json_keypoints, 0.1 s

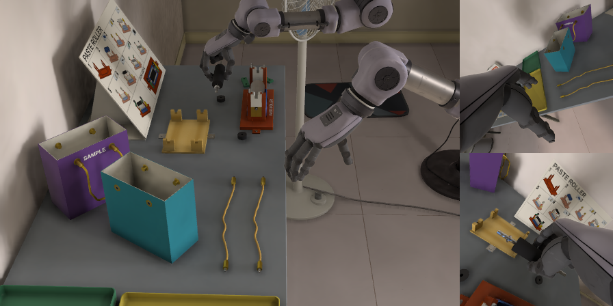R 486 -341 149, 0 -1 -100, 97 -26 0, 25, tips 14 27 124, 22 67 126, 5 67 125, -12 43 56, -28 40 51. L 400 321 287, 0 0 -100, -100 0 0, 96, tips 15 12 123, 26 -105 124, 5 -106 125, -16 -106 122, -40 -102 103. Base. Camera 747 1311 1041, -14 -81 -57, -98 19 -3
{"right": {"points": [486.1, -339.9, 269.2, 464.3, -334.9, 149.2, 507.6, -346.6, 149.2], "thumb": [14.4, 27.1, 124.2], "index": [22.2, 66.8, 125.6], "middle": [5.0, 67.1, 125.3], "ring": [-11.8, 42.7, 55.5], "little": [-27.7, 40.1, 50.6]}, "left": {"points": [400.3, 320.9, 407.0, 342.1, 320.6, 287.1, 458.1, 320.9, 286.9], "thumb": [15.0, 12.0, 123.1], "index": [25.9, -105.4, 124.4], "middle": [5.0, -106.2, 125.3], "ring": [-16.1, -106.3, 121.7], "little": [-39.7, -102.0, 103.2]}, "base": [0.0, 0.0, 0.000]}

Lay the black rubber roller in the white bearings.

{"right": {"points": [486.5, -340.0, 269.3, 471.8, -336.8, 149.3, 501.0, -344.7, 149.3], "thumb": [16.6, 47.7, 117.4], "index": [21.3, 55.5, 122.4], "middle": [5.0, 56.9, 121.4], "ring": [-11.7, 42.7, 55.5], "little": [-27.3, 39.4, 51.2]}, "left": {"points": [400.1, 320.6, 406.8, 342.0, 320.3, 286.9, 458.0, 320.6, 286.8]}, "base": [-29.0, -30.1, 0.000]}
